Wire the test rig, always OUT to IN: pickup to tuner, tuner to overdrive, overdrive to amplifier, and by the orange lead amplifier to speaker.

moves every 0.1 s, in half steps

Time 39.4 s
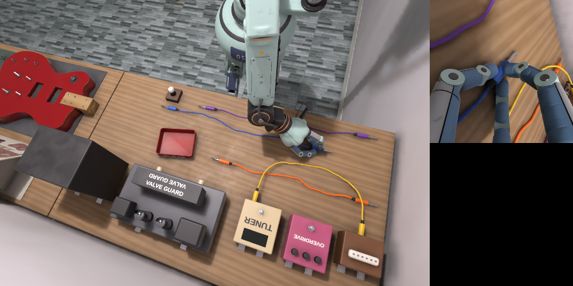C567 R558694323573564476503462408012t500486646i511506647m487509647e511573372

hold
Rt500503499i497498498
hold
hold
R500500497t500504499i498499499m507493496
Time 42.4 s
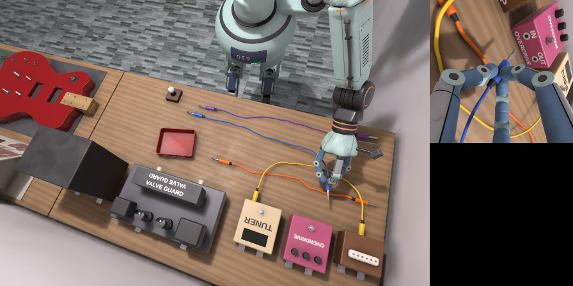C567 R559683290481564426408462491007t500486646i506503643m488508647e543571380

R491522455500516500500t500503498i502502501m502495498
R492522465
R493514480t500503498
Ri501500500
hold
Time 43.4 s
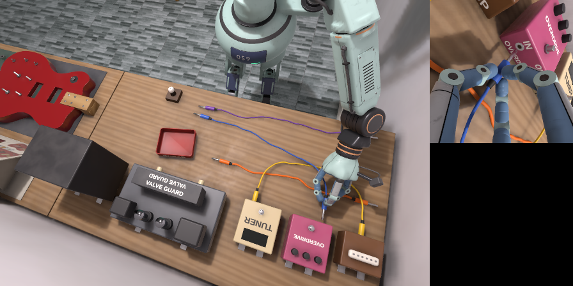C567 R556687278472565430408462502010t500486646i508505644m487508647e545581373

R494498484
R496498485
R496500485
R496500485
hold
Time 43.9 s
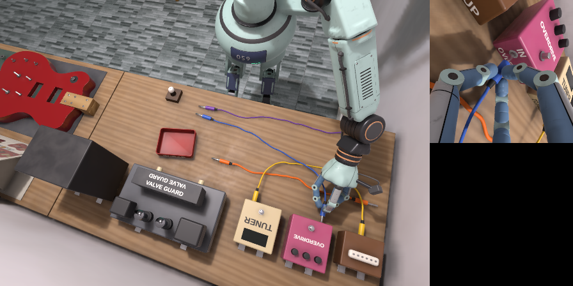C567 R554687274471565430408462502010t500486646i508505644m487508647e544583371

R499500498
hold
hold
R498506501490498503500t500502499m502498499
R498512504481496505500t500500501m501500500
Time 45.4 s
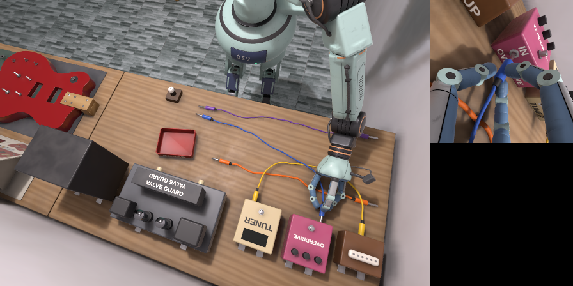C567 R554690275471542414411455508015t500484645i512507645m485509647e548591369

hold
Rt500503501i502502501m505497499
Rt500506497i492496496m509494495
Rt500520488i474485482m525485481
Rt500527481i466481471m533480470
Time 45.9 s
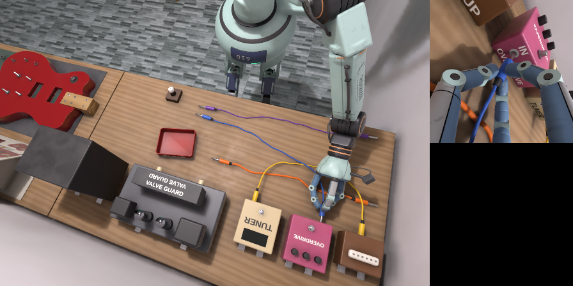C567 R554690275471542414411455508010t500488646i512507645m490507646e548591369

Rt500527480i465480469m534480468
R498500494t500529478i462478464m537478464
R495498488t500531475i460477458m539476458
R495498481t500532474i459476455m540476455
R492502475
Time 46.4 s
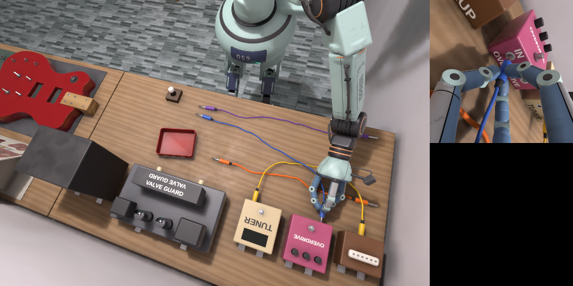C567 R554689274471541414411455509008t500490644i511507645m490507645e547591369

R490504469t500531475
R487504466
R486504465t500532474i461476458
R485504460
hold
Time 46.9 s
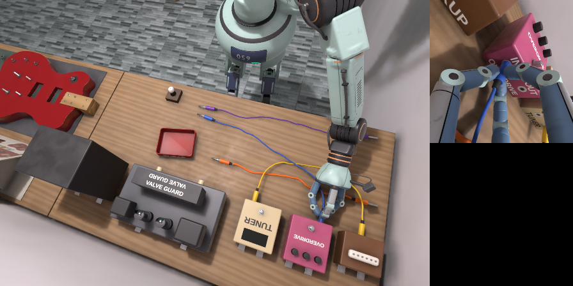C567 R553689269470541414411454508008t500488644i509507643m488504645e546593368

hold
Ri463477461
hold
hold
R495504494
R497504503
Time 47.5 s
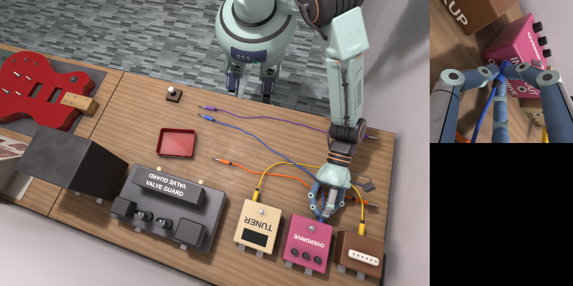C567 R553689269471541414411454509008t500488644i510506644m489504645e546593368

R498504504i462477460m542478455
Rt500527482i468481472m535481469
Rt500510495i487493492m514492492
Rt500499500i501500500m499500500
Rt500497500i502502500m497501500
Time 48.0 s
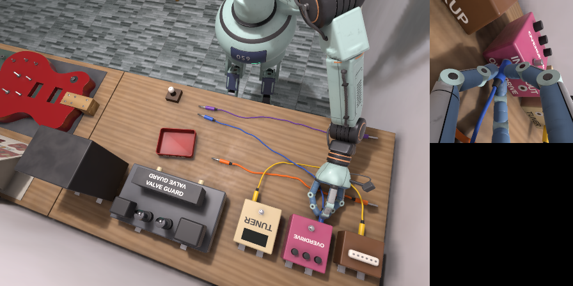C567 R552689269471541414411455509011t500486645i511507644m487506646e546592368

Rt500496500i503503500m497502500
hold
Ri501501500m498501500
Rt500500499
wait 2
Rt500498501i501500501m497502500
Rt500497502i503501502m497503501
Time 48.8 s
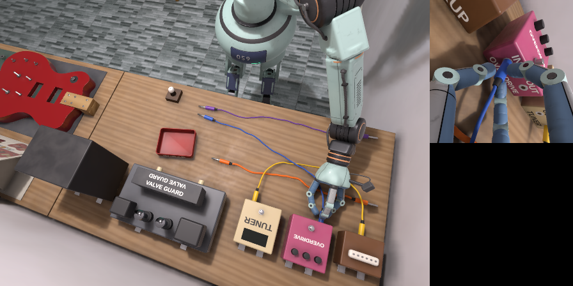C567 R552689269471542414411455508018t500483644i514509644m484507646e546592368

Rt500496502i504501502
R501496502i503501501
R505480512
R505462527m500501500
R499448548502506499500
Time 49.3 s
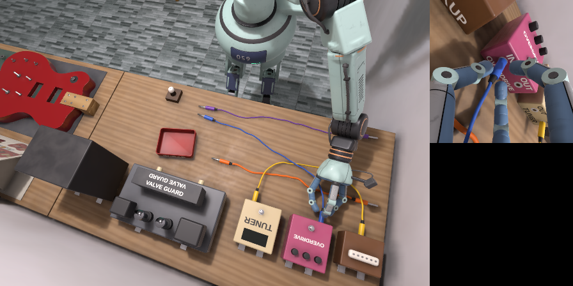C567 R553686271471542414411455508025t500479646i518510646m482510647e546588370

R488442563502514499500
R471454569502524496500
R459468569503532495500
R452482558503538495500
R452490551503538495500
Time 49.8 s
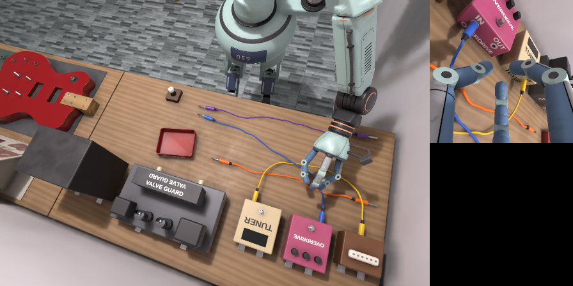C567 R545674290454545423413458527025t500479646i518510646m482510647e546574379

R453496547503538495500
R455498546503538495500
R457500542503538495500
R458498540503538495500
R458498538503538495500
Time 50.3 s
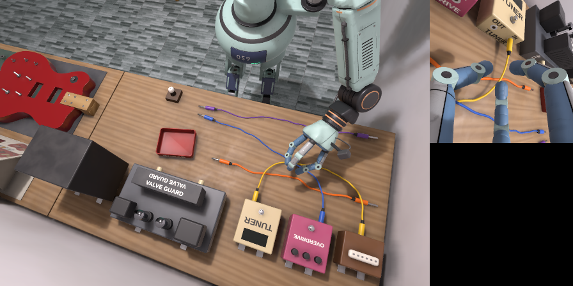C567 R533674301436549442424461552025t500479646i518510646m482510647e545571380

R460498536503538495500
R460498536503538495500
R460498536503538495500
R460498536503538495500
R460498536503536495500
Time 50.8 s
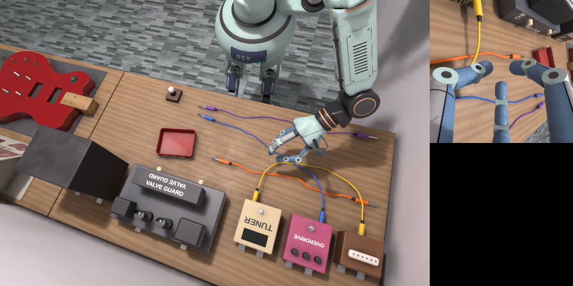C567 R521673314422555471446464576025t500479646i518510646m482510647e542571379

R460498536503536495500
R458498538503536495500
R457498539503538495500
R455498540503536495500
R452500543503536495500
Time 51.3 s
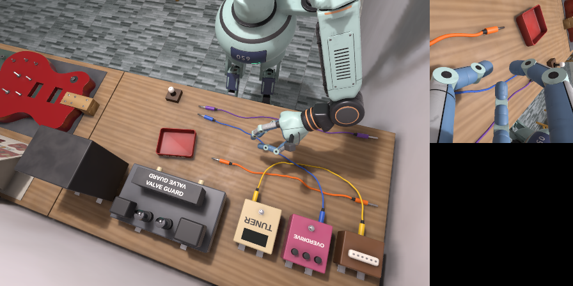C567 R509673325420560499472464589025t500479646i518510646m482510647e536570378

R451504544503536495500
R448508547503538495500
R445512549503536495500
R440520553502534496500
R438528557502532496500
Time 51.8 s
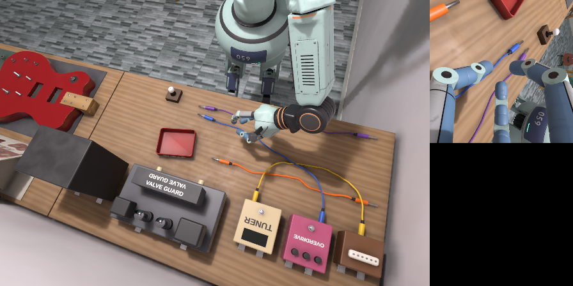C567 R495676339427563527501462593025t500479646i518510646m482510647e526569377

R449528548502520496500
R463526537
R481514521
R495504507
hold
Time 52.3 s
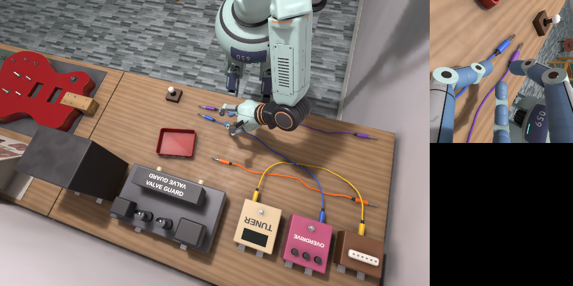C567 R486681348431564533509462592025t500479646i518510646m482510647e521569376

hold
R487508506
R473516512
R462522517
R457526518
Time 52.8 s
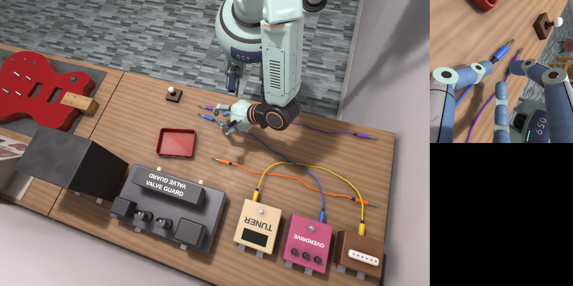C567 R480684351431564534509462592025t500479646i518510646m482510647e518570375

R457532520
R460534521
R468530514
R476528509
R485522507
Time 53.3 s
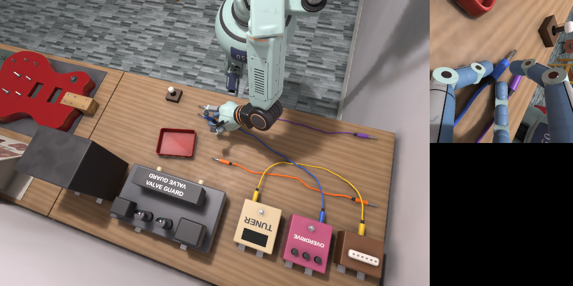C567 R471693355431564534509461592025t500479646i518510646m482510647e513574372

R493516504
R497510503
Rt500503501i496498500m504496500
Rt500500502i499500500m500498500
Rt500500501i495497498m503496498
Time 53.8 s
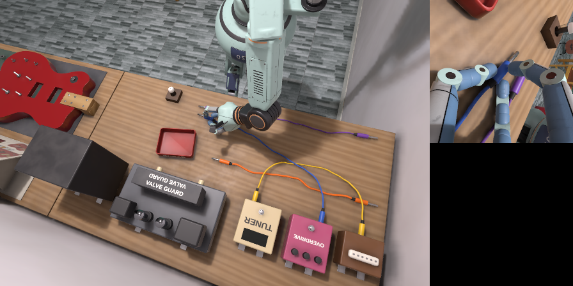C567 R471694355431564533509462592018t500485645i516509646m486510646e512574371

Rt500500501i495497498m504496498
Rt500500501
Rt500499500m503497499
R498504504t500499500i498499500
Rt500500501
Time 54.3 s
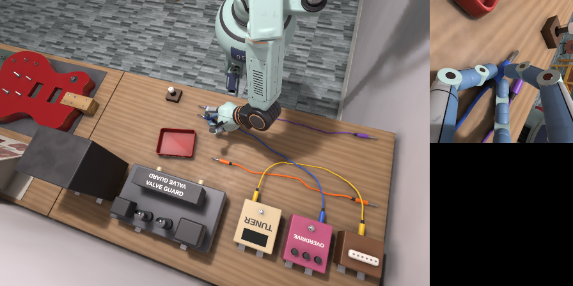C567 R471694355431564533509462592012t500486644i511506644m488509645e512574371

Rt500500501
Rt500501500i498499499m504496498
R500502503t500502499i497498498m505495497
R500496503m506495497
R501482502
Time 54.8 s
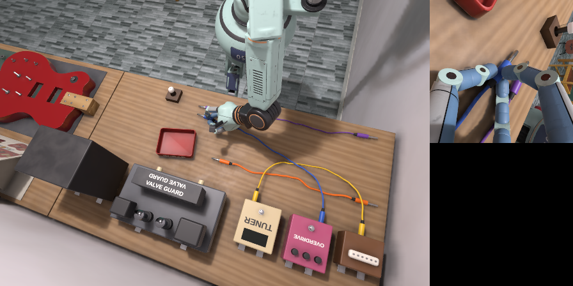C567 R471693355431564533509462592009t500485645i508504643m489508645e512574372

R505466496i500500501m503496498
R511446491500494500500t500501500i503502502m500497500
R518434485500486500500
R528436477501476502500
R535446470501468502500t500502499
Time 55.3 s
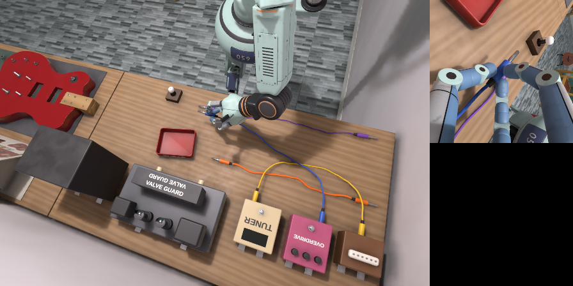C567 R475678351427564524496461592012t500485646i510506645m487508646e515564380

R540460466501464504500
R540472466500464506500
R540484466501464504500
R537492466500462503500
R535496468500462503500
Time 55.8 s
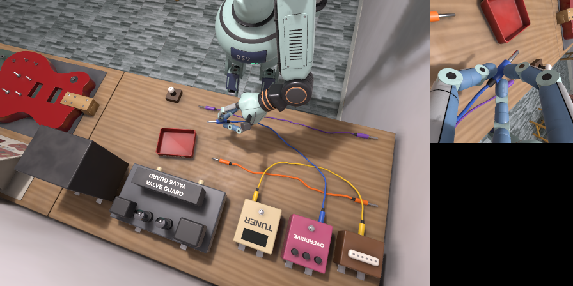C567 R486672340421561497466461586012t500485645i511506645m487508646e522559385

R535498470500464500500
R535498470500464500500
R532500470500464500500
R532500470500464500500
R534500472500462500500
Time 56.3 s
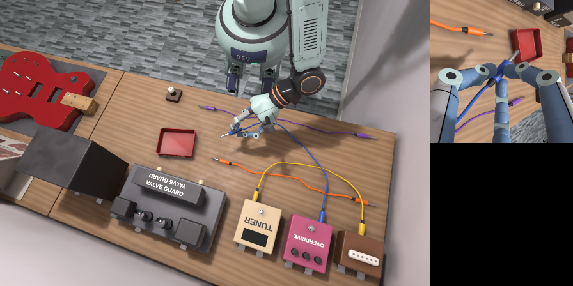C567 R495672331426561471440460569012t500485645i511506645m487508646e526557388

R534500472500462500500
R531500471499464498500
R532500470499464498500
R532500470500464500500
R533500467500462500500
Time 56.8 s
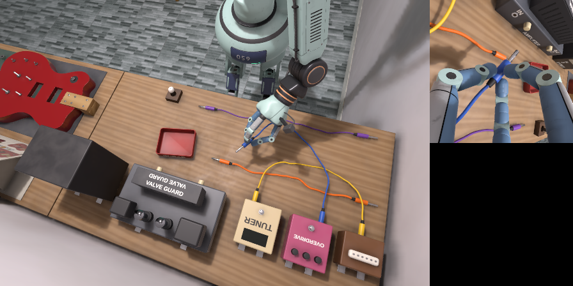C567 R505672322440561448420460545012t500485645i511506645m487508646e527556390

R534502466500462500500
R537502466500462500500
R537504463500464497500
R540508461502464496500
R542514457503464497500t500503499i499499499m503497498
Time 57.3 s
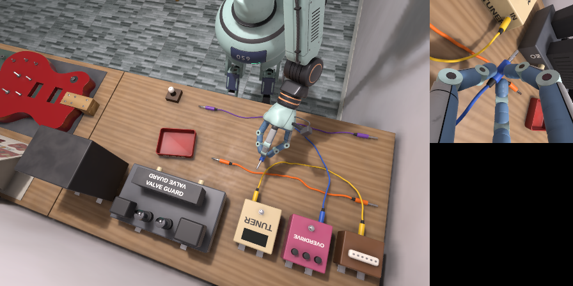C567 R516674312462563432409461514012t500485645i511506645m487508646e525556390

R547526450504466499500i498499499m504497498
R547540447503470497500t500504499i497498499m505496498
R535546445502482499500i497498499m505495497
R519548445t500505498m505495497
R505540454i498499499
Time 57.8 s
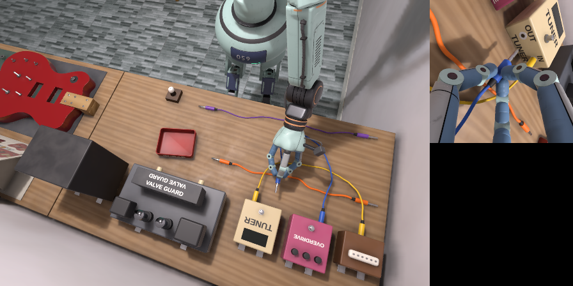C567 R525685297475564428408461498008t500486646i507504643m489508646e527565380

R496528467
R494514484i500500501m503495498
Rt500502499i503502501m501496499
R500500500
Ri502501501
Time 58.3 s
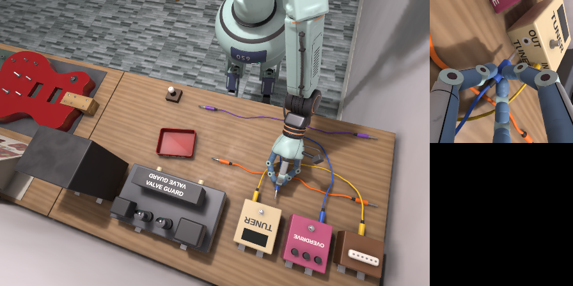C567 R524688294475564428408461498010t500485646i509505644m488508646e527569376

R500500497
R494498484
R490496472497502500500
R490498472
R492498478
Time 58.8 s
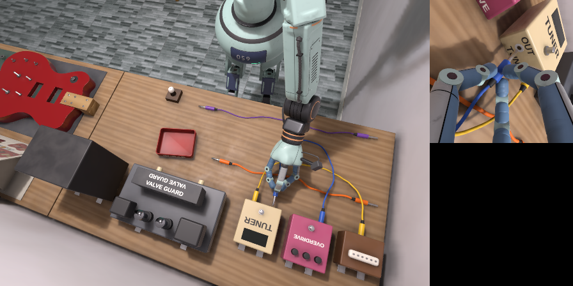C567 R522687289474563427408462499011t500485646i509505645m488508646e526571375

R496498483
R496500485
R496500485
R496500485
hold
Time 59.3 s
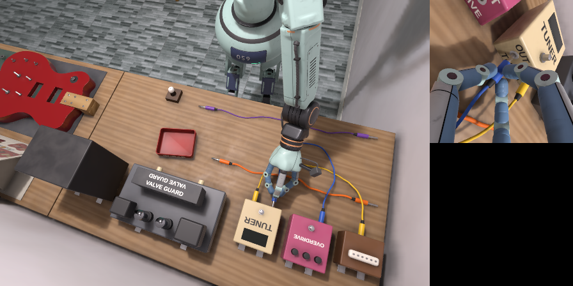C567 R521687285474564427408461499011t500485646i509505645m487507646e525572374

hold
hold
R500506500493500504500t500501500m502498500
R498510501482500507500t500501500m501500500
R500512503478500508500t500501500m501500500
R501512504480498507500t500499500i501500500m499500500
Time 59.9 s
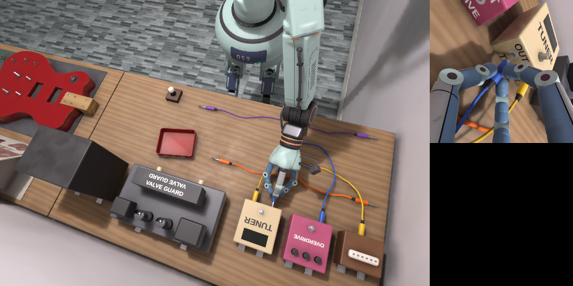C567 R521688285472555421409458503011t500485646i509505645m488509647e527576372

R501514504480498507500
R500514506480500507500
R501510504487500506500m500499499
Ri499500499
Rt500501500i498499499
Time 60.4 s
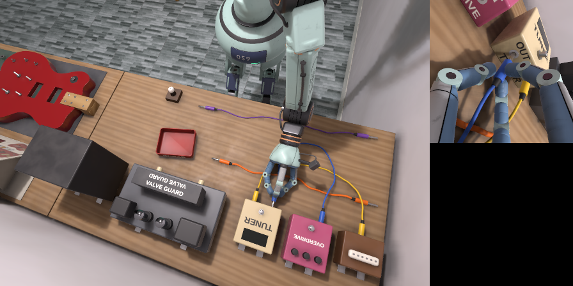C567 R521690286471542414411454508014t500484646i512506646m486508646e529582368

Ri497499499
Rt500504501i501501501m503498501
hold
Rt500504500i502501501m504498500
Rt500508496i491495496m510494495
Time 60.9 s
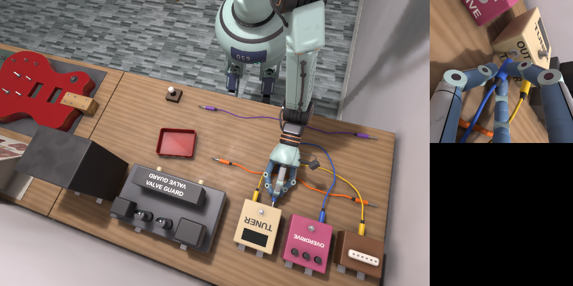C567 R521690286471542414411454508013t500487647i514508646m488507647e529582368

Rt500523485i472484480m528484478
Rt500529480i465480471m534480469
R499500498t500530479i464479468m535479466
R498500494t500532477i461478463m538477462
R495496488502500499500t500534473i458476457m540476456
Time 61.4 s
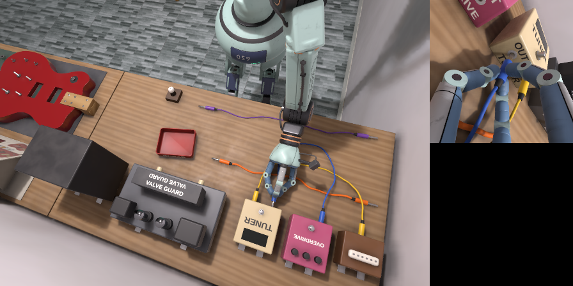C567 R521689286471542414411454508009t500490645i513507646m490507646e529582368

R493498480t500535471i457475454m541475453
R491502474
R489504468
R487502466
R485502463
